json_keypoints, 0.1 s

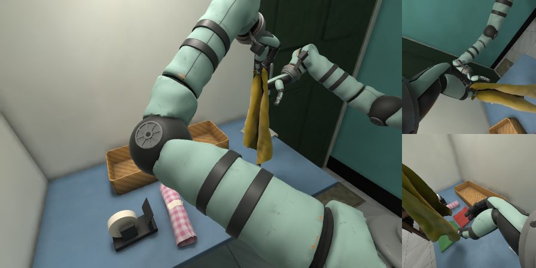R 582 -22 1047, -59 57 -57, 77 62 -18, 30, tips 13 18 105, 18 60 106, 4 61 106. L 520 69 1191, 31 -11 -94, -7 99 -14, 0, tips 12 -31 105, 17 -40 105, 3 -39 106. Base. Camera 88 427 1370, 77 -31 -56, -42 -91 -8
{"right": {"points": [652.8, -90.6, 1115.1, 562.7, -37.7, 1051.0, 601.2, -6.8, 1042.0], "thumb": [12.9, 17.9, 104.7], "index": [17.6, 60.4, 105.6], "middle": [3.6, 60.8, 105.6]}, "left": {"points": [482.6, 82.1, 1303.9, 519.3, 78.6, 1189.3, 520.7, 58.9, 1192.0], "thumb": [11.5, -31.3, 104.7], "index": [17.3, -39.9, 104.8], "middle": [3.5, -39.0, 105.8]}, "base": [0.0, 0.0, 0.000]}

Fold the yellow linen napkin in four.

{"right": {"points": [642.2, -83.7, 1106.8, 551.6, -30.4, 1043.5, 590.4, 0.8, 1034.5], "thumb": [13.0, 17.6, 104.7], "index": [17.5, 61.1, 105.8], "middle": [3.6, 60.7, 105.6]}, "left": {"points": [482.5, 82.1, 1303.9, 519.2, 78.6, 1189.3, 520.6, 58.9, 1192.1], "thumb": [15.5, -56.6, 93.3], "index": [15.9, -24.6, 97.1], "middle": [4.4, -30.0, 100.4]}, "base": [-0.1, -0.2, 0.000]}
